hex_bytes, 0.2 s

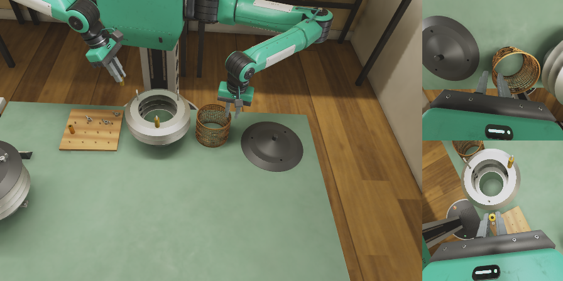R -242 698 794, 36 93 -10, -28 0 -96, 14. L 135 808 756, 1 100 0, -98 0 20, 22. Camera 945, 6 79 62, 100 -8 0

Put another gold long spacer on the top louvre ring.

A4273A83B800800800FFF8007FB802800800800CDA
